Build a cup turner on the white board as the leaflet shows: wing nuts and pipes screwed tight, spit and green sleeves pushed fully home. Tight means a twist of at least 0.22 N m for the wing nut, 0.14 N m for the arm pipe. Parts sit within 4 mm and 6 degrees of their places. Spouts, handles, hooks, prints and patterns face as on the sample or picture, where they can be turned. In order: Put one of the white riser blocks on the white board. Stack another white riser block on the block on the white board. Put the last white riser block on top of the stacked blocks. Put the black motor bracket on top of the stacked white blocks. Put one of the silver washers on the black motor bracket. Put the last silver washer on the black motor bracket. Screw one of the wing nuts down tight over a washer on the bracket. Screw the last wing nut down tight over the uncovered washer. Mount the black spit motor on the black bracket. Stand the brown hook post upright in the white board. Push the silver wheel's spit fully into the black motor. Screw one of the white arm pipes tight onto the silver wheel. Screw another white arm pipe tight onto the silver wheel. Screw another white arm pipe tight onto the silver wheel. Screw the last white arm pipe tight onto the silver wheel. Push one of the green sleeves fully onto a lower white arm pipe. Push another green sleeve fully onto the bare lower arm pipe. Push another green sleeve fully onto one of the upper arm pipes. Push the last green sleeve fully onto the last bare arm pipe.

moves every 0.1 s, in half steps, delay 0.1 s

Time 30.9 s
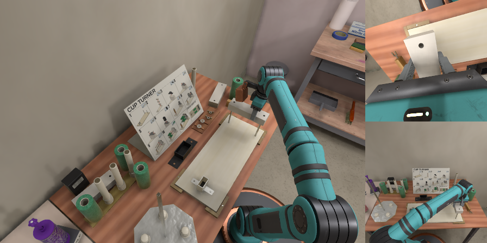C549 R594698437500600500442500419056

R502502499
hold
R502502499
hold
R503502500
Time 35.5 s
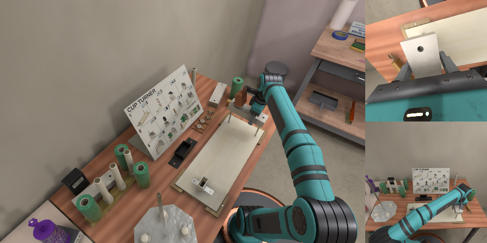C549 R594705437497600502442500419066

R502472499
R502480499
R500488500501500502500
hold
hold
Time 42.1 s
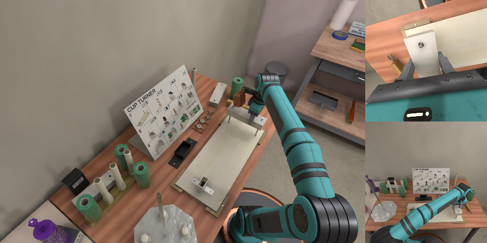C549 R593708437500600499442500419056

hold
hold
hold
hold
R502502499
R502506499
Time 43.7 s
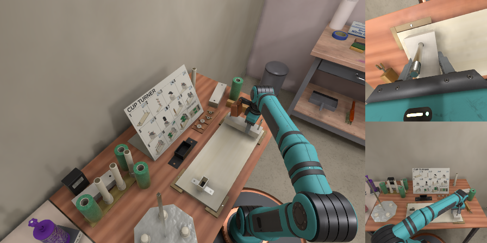C549 R593724437500600499442500419056

R502518499
hold
R502504499
hold
hold
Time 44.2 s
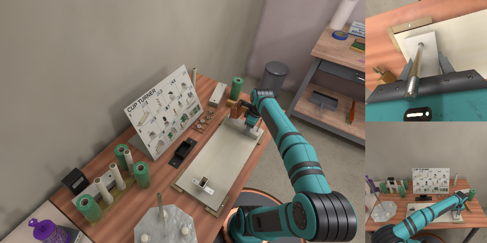C549 R593728437499600500442500419056

R502502499499500498512
hold
hold
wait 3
R502488499
R502474499
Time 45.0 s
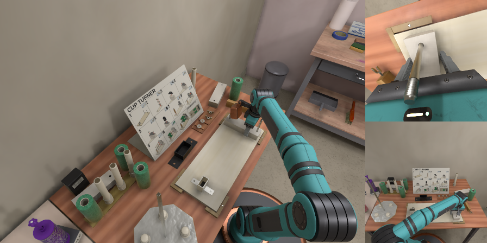C549 R593728437499600500442500419068

R502448499
R502426499
R503406500
R503396500502502499500
R503386500502506499500
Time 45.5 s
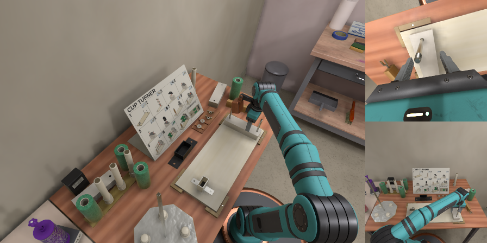C549 R593718437500600500442500418068

R500380500504512499500
R492376507509524498500
R482378516513538497503
R455400537516550497500
R430430559519556497500
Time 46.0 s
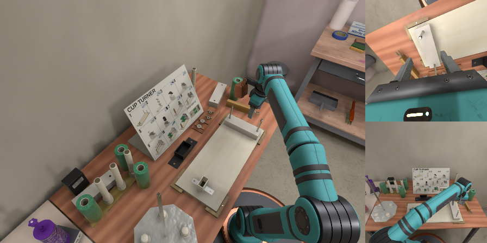C549 R592692439502600505431505428071

R414472587520560498500
R411508608523562501500
R424538626524562503500
R439562636525562504500
R454574644527562506500
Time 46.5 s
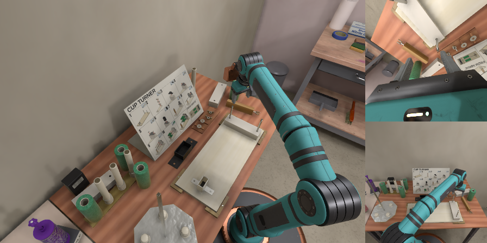C549 R576690458508598517408513463071

R462582648527562506500
R468584648528562507500
R468584648529560509500
R468582645531558510500
R470580641529554512500
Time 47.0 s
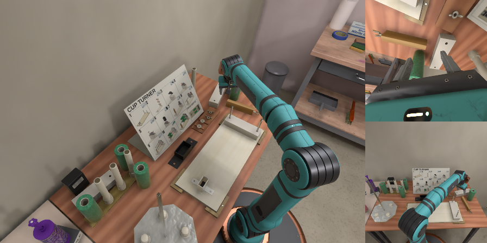C549 R568706487513595529401512507071

R474570624526548512500
R479560604522540510500
R486542571518530508500
R491526545512518505500
R496512522
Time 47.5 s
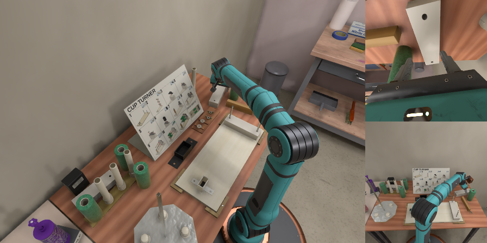C549 R563718509517591539407502537071

R499504508504504502500
hold
R502498499
R502496499500500500500
hold
hold
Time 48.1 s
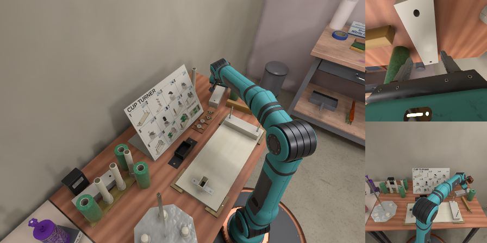C549 R563720511518590541408500540071

R499506498
R496518498
R494540500
R494556500
R496564498
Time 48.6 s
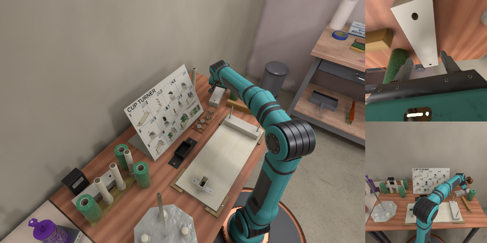C549 R562723512518590540408500540071

R497558497
R500544497
R500528497
hold
hold
